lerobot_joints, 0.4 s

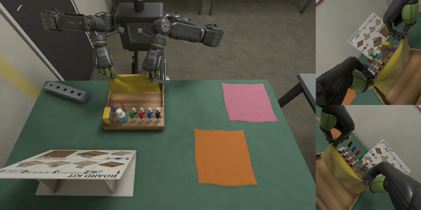R joints 124 39 -95 105 83 -72 52, 507 -98 199, 17 -1 -99, 94 31 16, 0, tips 17 45 124, 24 57 124, 6 53 124, -10 43 56, -22 42 51. L joints 107 36 -74 103 -106 82 -135, 518 85 196, 17 -1 -98, -91 37 -17, 0, tips 15 -32 125, 24 -44 124, 7 -48 125, -10 -43 56, -22 -42 51. Torso joints 217. Base. Camera 1001 149 760, -51 -3 -86, -3 100 -2
{"right_j1.pos": 124.4, "right_j2.pos": 38.8, "right_j3.pos": -94.7, "right_j4.pos": 105.4, "right_j5.pos": 82.6, "right_j6.pos": -71.6, "right_j7.pos": 51.9, "right_grip.pos": 0, "right_thumb_x.pos": 16.8, "right_thumb_y.pos": 44.6, "right_thumb_z.pos": 123.5, "right_index_x.pos": 23.6, "right_index_y.pos": 56.8, "right_index_z.pos": 124.5, "right_middle_x.pos": 5.5, "right_middle_y.pos": 52.9, "right_middle_z.pos": 123.9, "right_ring_x.pos": -10.4, "right_ring_y.pos": 43.0, "right_ring_z.pos": 55.7, "right_little_x.pos": -22.1, "right_little_y.pos": 41.8, "right_little_z.pos": 50.8, "left_j1.pos": 107.1, "left_j2.pos": 36.4, "left_j3.pos": -74.1, "left_j4.pos": 103.1, "left_j5.pos": -106.0, "left_j6.pos": 81.5, "left_j7.pos": -134.7, "left_grip.pos": 0, "left_thumb_x.pos": 15.2, "left_thumb_y.pos": -31.9, "left_thumb_z.pos": 125.3, "left_index_x.pos": 24.4, "left_index_y.pos": -44.1, "left_index_z.pos": 123.5, "left_middle_x.pos": 6.9, "left_middle_y.pos": -47.6, "left_middle_z.pos": 125.1, "left_ring_x.pos": -10.0, "left_ring_y.pos": -43.4, "left_ring_z.pos": 55.6, "left_little_x.pos": -21.7, "left_little_y.pos": -41.6, "left_little_z.pos": 50.6, "t1.pos": 216.7, "forward.pos": 0.0, "left.pos": 0.0, "turn_left.pos": 0.0}

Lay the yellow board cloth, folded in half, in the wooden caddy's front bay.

{"right_j1.pos": 122.0, "right_j2.pos": 38.0, "right_j3.pos": -95.3, "right_j4.pos": 103.3, "right_j5.pos": 80.5, "right_j6.pos": -69.2, "right_j7.pos": 50.6, "right_grip.pos": 1, "right_thumb_x.pos": 19.0, "right_thumb_y.pos": 69.6, "right_thumb_z.pos": 110.7, "right_index_x.pos": 21.3, "right_index_y.pos": 45.4, "right_index_z.pos": 120.0, "right_middle_x.pos": 5.2, "right_middle_y.pos": 43.2, "right_middle_z.pos": 119.0, "right_ring_x.pos": -10.7, "right_ring_y.pos": 43.3, "right_ring_z.pos": 55.6, "right_little_x.pos": -21.6, "right_little_y.pos": 41.8, "right_little_z.pos": 50.6, "left_j1.pos": 105.5, "left_j2.pos": 36.0, "left_j3.pos": -75.2, "left_j4.pos": 101.2, "left_j5.pos": -108.4, "left_j6.pos": 79.6, "left_j7.pos": -135.5, "left_grip.pos": 0, "left_thumb_x.pos": 18.7, "left_thumb_y.pos": -65.4, "left_thumb_z.pos": 111.9, "left_index_x.pos": 18.7, "left_index_y.pos": -33.6, "left_index_z.pos": 118.4, "left_middle_x.pos": 4.9, "left_middle_y.pos": -35.3, "left_middle_z.pos": 117.7, "left_ring_x.pos": -10.4, "left_ring_y.pos": -43.0, "left_ring_z.pos": 55.7, "left_little_x.pos": -21.2, "left_little_y.pos": -41.4, "left_little_z.pos": 50.9, "t1.pos": 216.7, "forward.pos": 0.0, "left.pos": 0.2, "turn_left.pos": 0.0}
